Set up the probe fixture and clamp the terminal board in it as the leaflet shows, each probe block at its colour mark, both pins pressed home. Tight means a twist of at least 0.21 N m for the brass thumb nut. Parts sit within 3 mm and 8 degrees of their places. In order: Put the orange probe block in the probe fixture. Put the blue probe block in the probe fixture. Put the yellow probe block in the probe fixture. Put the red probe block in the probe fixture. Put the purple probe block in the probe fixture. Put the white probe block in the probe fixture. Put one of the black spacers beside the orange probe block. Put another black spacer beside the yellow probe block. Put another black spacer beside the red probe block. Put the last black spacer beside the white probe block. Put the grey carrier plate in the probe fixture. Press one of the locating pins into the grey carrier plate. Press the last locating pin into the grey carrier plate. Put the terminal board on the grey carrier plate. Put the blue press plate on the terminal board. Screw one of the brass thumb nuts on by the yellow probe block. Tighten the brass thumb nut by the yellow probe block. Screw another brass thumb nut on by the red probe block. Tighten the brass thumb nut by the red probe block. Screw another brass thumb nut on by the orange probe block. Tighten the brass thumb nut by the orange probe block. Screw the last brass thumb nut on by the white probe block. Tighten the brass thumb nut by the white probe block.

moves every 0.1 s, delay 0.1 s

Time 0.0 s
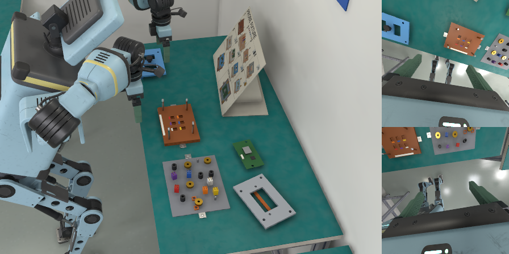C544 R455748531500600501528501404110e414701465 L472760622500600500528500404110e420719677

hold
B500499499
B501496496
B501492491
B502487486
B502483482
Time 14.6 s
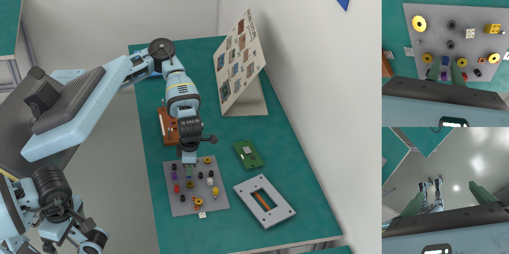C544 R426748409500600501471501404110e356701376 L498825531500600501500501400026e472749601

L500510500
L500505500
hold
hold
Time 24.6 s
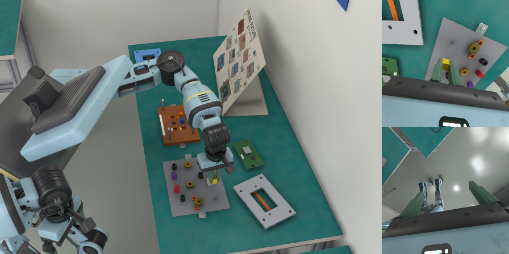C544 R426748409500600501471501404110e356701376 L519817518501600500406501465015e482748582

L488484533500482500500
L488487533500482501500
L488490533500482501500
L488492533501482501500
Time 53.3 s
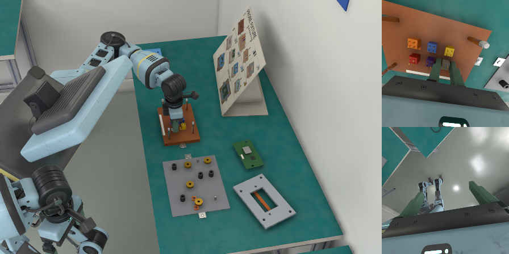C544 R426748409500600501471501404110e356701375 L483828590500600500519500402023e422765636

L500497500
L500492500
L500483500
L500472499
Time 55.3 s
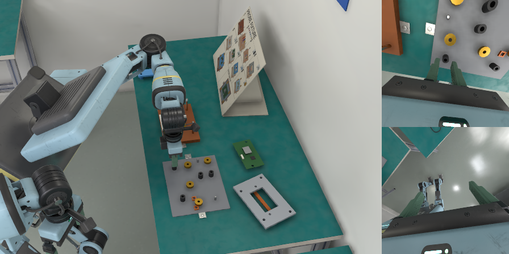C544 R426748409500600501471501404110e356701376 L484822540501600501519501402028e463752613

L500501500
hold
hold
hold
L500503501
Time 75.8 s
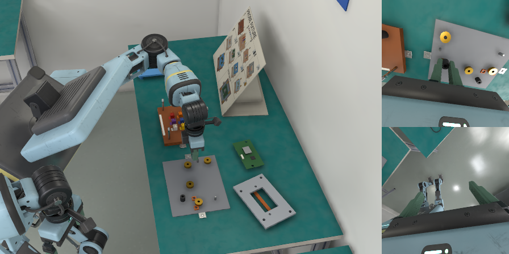C544 R426748409500600501471501404110e356701376 L502817546501600500519500402016e464750612

L478487551
L479488551
L479489551
L479489551
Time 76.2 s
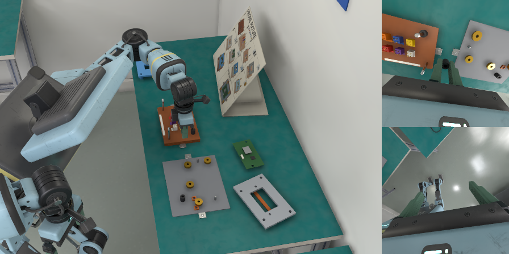C544 R426748409500600501471501404110e356701376 L492811567501600500519500402016e444756628

L478489551
L479489551
L479490552
L479492552
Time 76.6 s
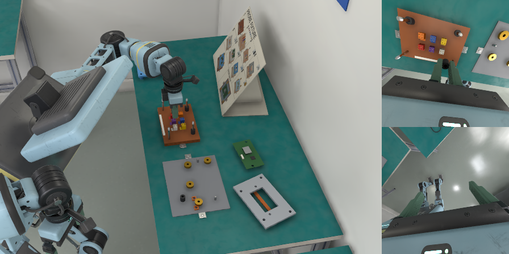C544 R426748409500600501471501404110e356701376 L482806589500600500519499402016e422764636

L479496549e458505504
L481500545e462496502
L485506536e468493501
L490512526e476494500
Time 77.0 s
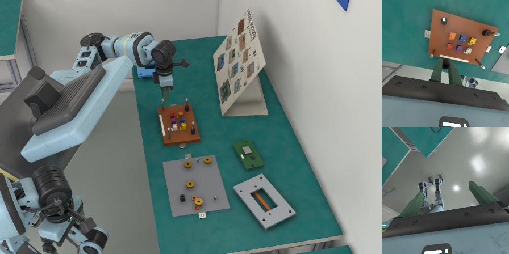C544 R426748409500600501471501404110e356701376 L473804610500600500519500402016e403767638

L494514514e487498499
L498511505e496501499
hold
hold
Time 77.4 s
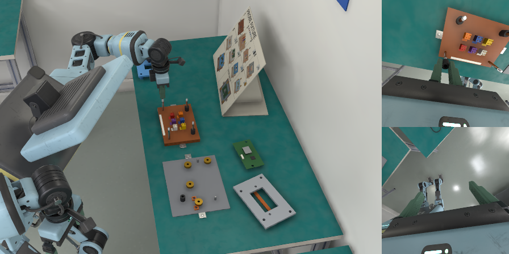C544 R426748409500600501471501404110e356701376 L470809617500600500519500402016e397766638

L500500500
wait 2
L501502500
L501503500
L500504500
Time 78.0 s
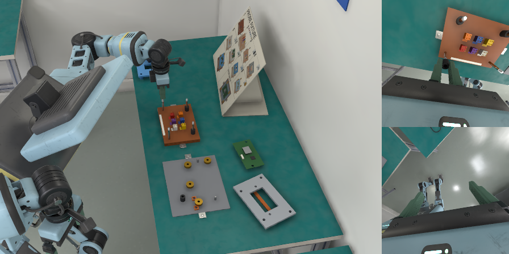C544 R426748409500600501471501404110e356701376 L470810617500600500519500402016e397766638

L500506500
L500507500
L500507500
L500508500
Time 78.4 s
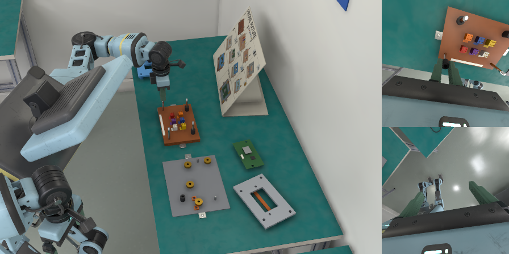C544 R426748409500600501471501404110e356701376 L470812617500600500519500402016e396766638

L500508500
hold
hold
hold
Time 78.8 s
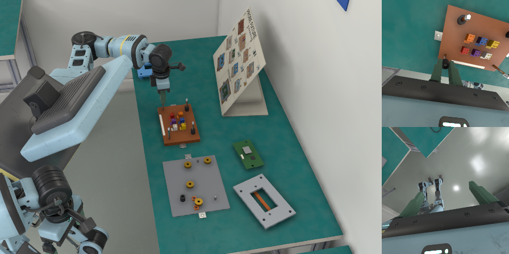C544 R426748409500600501471501404110e356701376 L470815617500600500519500402016e396765638

L500506500
L500513500
L500521500
L500525500e500503499
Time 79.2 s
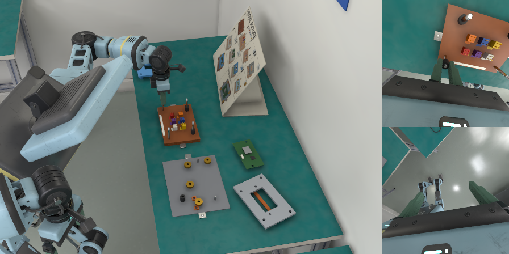C544 R426748409500600501471501404110e356701376 L470818617500600500519500402016e396765638

L500521500
L500513500
L500506500
hold
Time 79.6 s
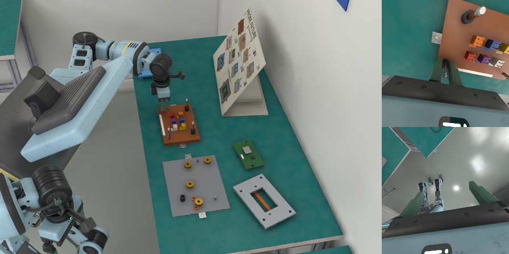C544 R426748409500600501471501404110e356701376 L470826617500600500519500402016e396766638

hold
L500501500500500500511
hold
hold
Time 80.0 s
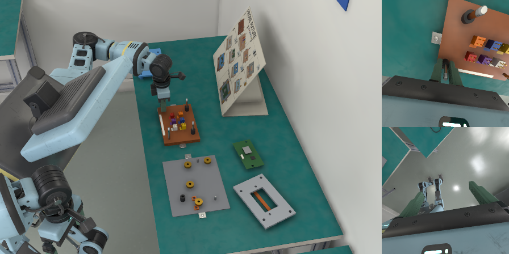C544 R426748409500600501471501404110e356701376 L470827617500600500519500402023e396766638

hold
L500499500
L500494500
L500487500
L500476500
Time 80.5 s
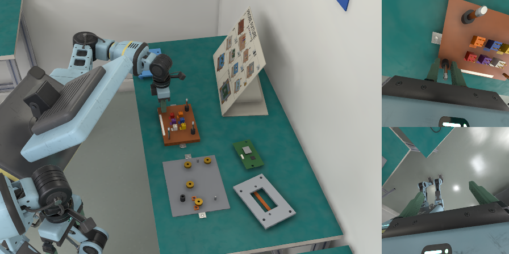C544 R426748409500600501471501404110e356701376 L470826617500600500519500402027e396766638

L500468499e501501500
L501467495e506503500
L502471489
L504477477
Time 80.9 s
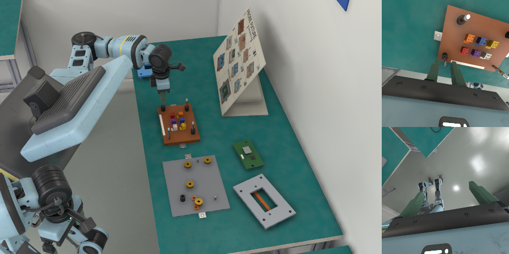C544 R426748409500600501471501404110e356701376 L470814616500600500519500402027e396766638

L507483464
L509489454
L510494449
L510498447
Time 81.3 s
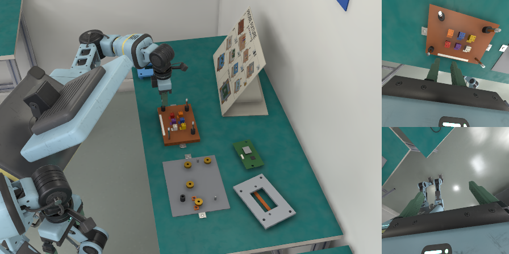C544 R426748409500600501471501404110e356701376 L473806602500600500519500402027e406763639

L509500447
L509501447
L510502447
L510502448
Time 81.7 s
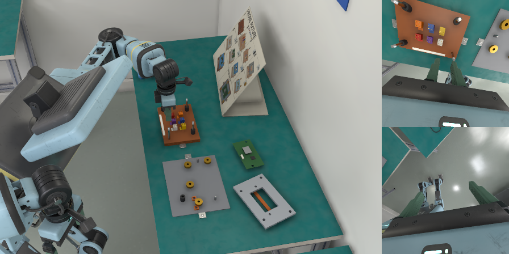C544 R426748409500600500471501404110e356701376 L478805579500600501519501402027e426760636

L510502448
L510502447e551491472
L510502447e549489467
L510502447e546489464
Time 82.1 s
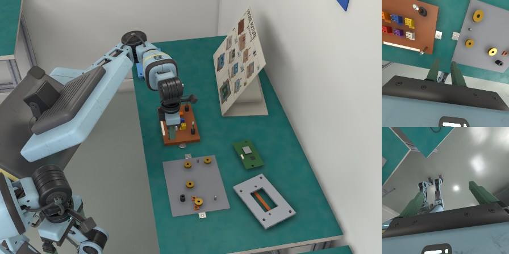C544 R426748409500600500471500404110e356701376 L482806556500600501519501402027e449757625

L510502448
L510502448
L510505448
L510508448
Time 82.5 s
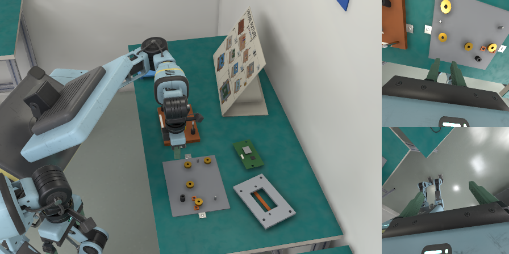C544 R426748409500600500471501404110e356701376 L487807533500600501519501402027e468753608

L509511451e526501455
L508516457e520503460
L507521465e515508465
L505524476e510510475
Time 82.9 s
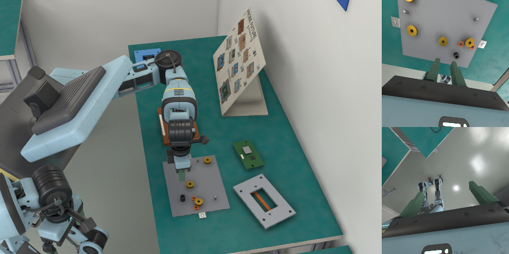C544 R426748409500600500471501404110e356701376 L491812512500600501519501402027e480754588

L503524486
L501518494
L500511498
L500506500
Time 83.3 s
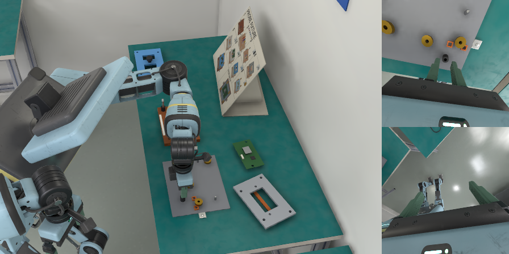C544 R426748409500600501471501404110e356702376 L493821505500600501519501402027e483758580

hold
hold
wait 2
L499503500
L499507500
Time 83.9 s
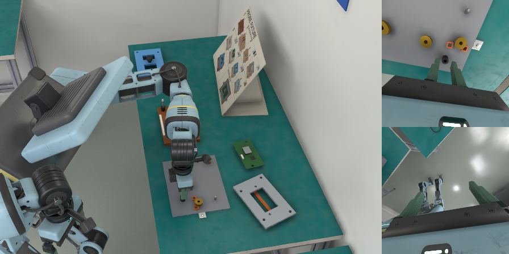C544 R426748409500600501471501404110e356702376 L493823505501600501519500402027e483759580

L500512500
L500514500
L500512500
L500508500
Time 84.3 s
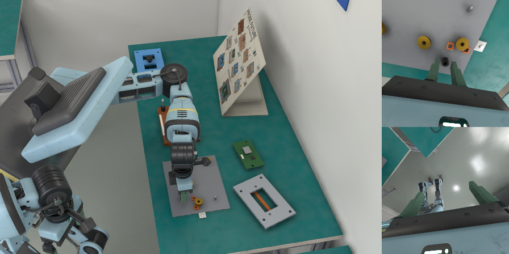C544 R426748409500600501471501404110e356702376 L493827505501600501519500402027e483761580

hold
hold
L500500500500500500473
hold
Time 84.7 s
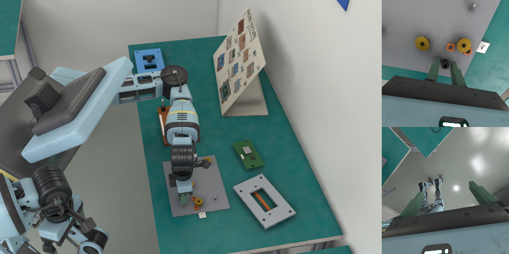C544 R426748409500600501471501404110e356702376 L493829505501600501519501402027e483762580

hold
hold
L500499500
L500495501
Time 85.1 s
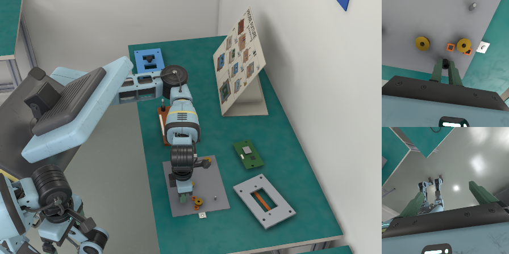C544 R426748409500600501471501404110e356702376 L493829505501600501519501402016e483762580

L499489504
L498482513
L496476522
L494475532e486486533
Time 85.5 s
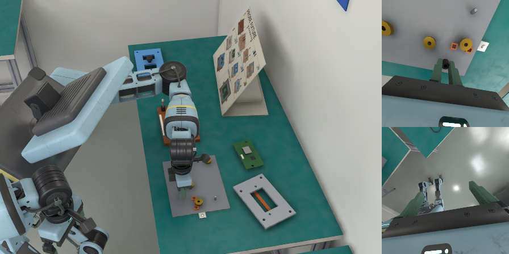C544 R426748409500600501471501404110e356702376 L492823508501600501519500402016e482760583

L492478539e482486537
L491481544
L490483548
L491482549
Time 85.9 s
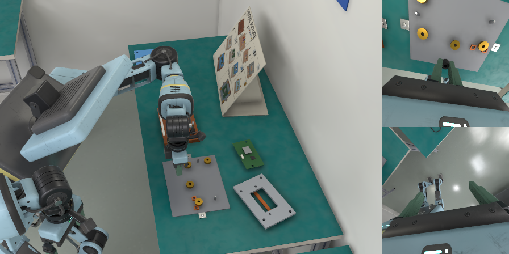C544 R426748409500600501471501404110e356701376 L488814526501600500519500402016e474755599

L491485549
L491487549
L491487549
L490488550
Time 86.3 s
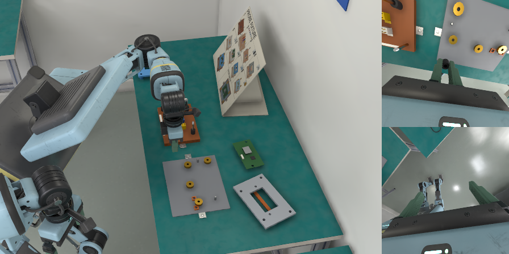C544 R426748409500600501471501404110e356701376 L484808547501600500519500402016e459755617

L491490549
L491495546
L492499541
L494506531
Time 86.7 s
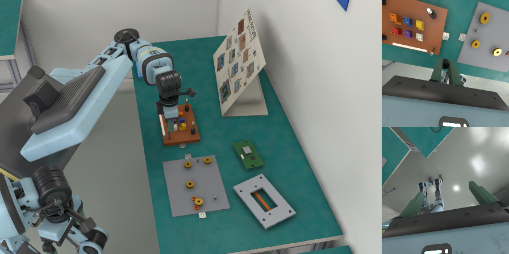C544 R426748409500600501471501404110e356701376 L480804568500600500519500402016e439757631

L496512521
L499513511
L500509504
L500505500
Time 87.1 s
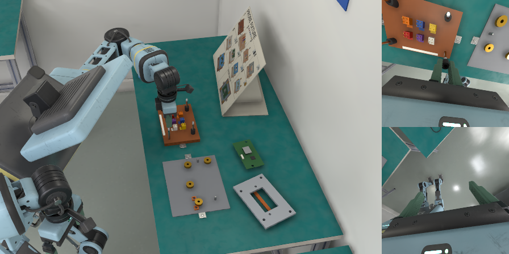C544 R426748409500600501471501404110e356701376 L478809576500600500519500402016e429759635

hold
L500500500
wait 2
L501502500
L501503500
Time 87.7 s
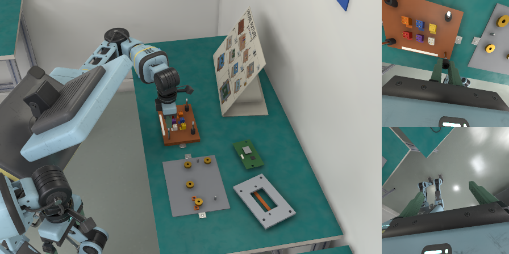C544 R426748409500600501471501404110e356701376 L478809576500600500519500402016e429759635

L500505500
L500506500
L500507500
L500507500
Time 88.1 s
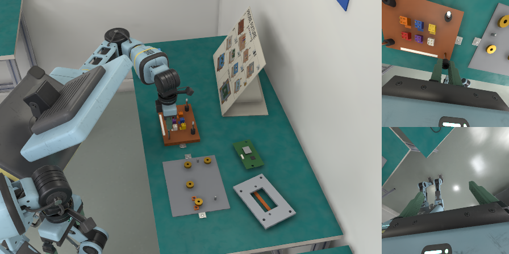C544 R426748409500600501471501404110e356701376 L478811576500600501519500402016e429759635

L500508500
L500507500
L500504500
hold
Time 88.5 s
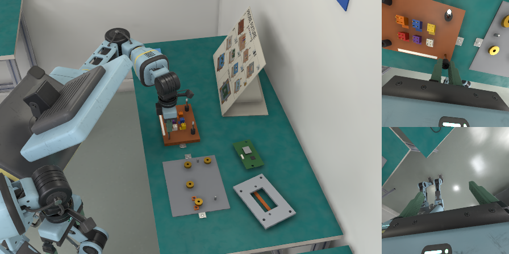C544 R426748409500600501471501404110e356701376 L478815576500600501519501402016e429760635

hold
L500506500
L500513500
L500521500
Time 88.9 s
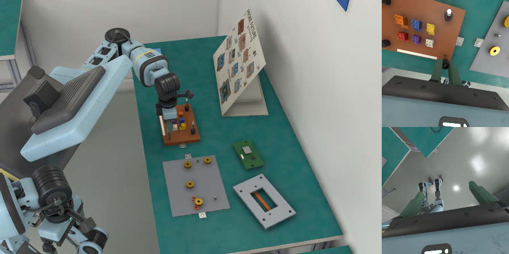C544 R426748409500600501471501404110e356701376 L478816576500600501519500402016e429760635

L500525500
L500521500
L500513500
L500506500
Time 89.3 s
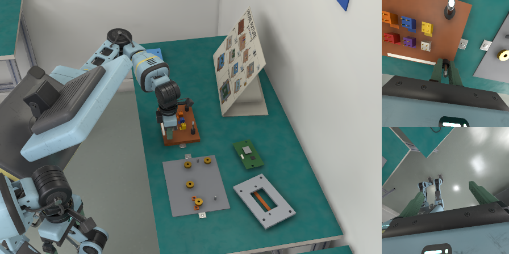C544 R426748409500600501471501404110e356701376 L478825576500600501519501402016e429760634

hold
hold
L499501500500500501511
hold
